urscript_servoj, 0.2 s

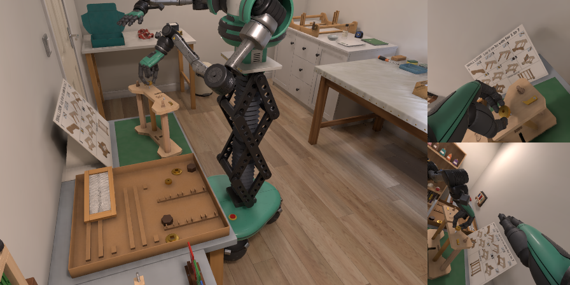R joints 16 80 -14 106 135 -50 -62, 451 -266 408, 24 41 -88, 42 77 48, 29, tips 56 104 74, 27 143 97, 5 153 102, -18 145 98, -39 121 88. L joints 40 13 -61 108 3 -105 72, 438 -19 269, 5 0 -100, -97 -23 -5, 18, tips 15 -28 124, 24 -64 125, 6 -57 125, -10 -43 56, -22 -42 51. Torso joints 434. Base. Camera 565 1252 750, -27 -80 -54, -95 32 0
servoj([0.2706, 1.3994, -0.2487, 1.8463, 2.3508, -0.8789, -1.0889]) # right
rq_move(177) # right
set_thumb([0.056, 0.104, 0.074]) # right
set_index([0.027, 0.143, 0.097]) # right
set_middle([0.005, 0.153, 0.102]) # right
set_ring([-0.018, 0.145, 0.098]) # right
set_little([-0.039, 0.121, 0.088]) # right
servoj([0.7061, 0.2194, -1.0559, 1.8854, 0.0592, -1.8249, 1.2510]) # left
rq_move(208) # left
set_thumb([0.015, -0.028, 0.124]) # left
set_index([0.024, -0.064, 0.125]) # left
set_middle([0.006, -0.057, 0.125]) # left
set_ring([-0.010, -0.043, 0.056]) # left
set_little([-0.022, -0.042, 0.051]) # left
set_torso([0.434])
set_base([0.000, 0.000, 0.0000])

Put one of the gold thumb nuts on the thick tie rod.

servoj([0.2685, 1.4012, -0.2474, 1.8475, 2.3527, -0.8777, -1.0899]) # right
set_ring([-0.018, 0.144, 0.097]) # right
set_little([-0.040, 0.123, 0.085]) # right
servoj([0.7102, 0.2128, -1.0520, 1.8736, 0.0676, -1.8284, 1.2441]) # left
rq_move(249) # left
set_thumb([0.016, -0.037, 0.122]) # left
set_index([0.023, -0.058, 0.123]) # left
set_middle([0.006, -0.054, 0.124]) # left
set_little([-0.021, -0.041, 0.051]) # left
